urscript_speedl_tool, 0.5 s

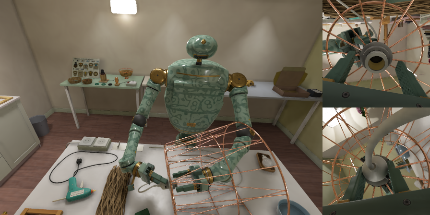R 37 630 413, 88 1 -48, 11 97 22, 38. L 91 623 415, -98 16 -14, 9 -27 -96, 74. Base. Camera 794, 2 51 86, 100 -3 0

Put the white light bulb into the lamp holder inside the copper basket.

speedl(in_tool([0.000, 0.000, 0.000, 0.00, 0.00, 0.00]), a=5) # right
rq_move(255) # right
speedl(in_tool([-0.001, -0.001, -0.029, 0.00, 0.00, -2.08]), a=5) # left
rq_move(84) # left
set_base([0.000, 0.000, 0.000])
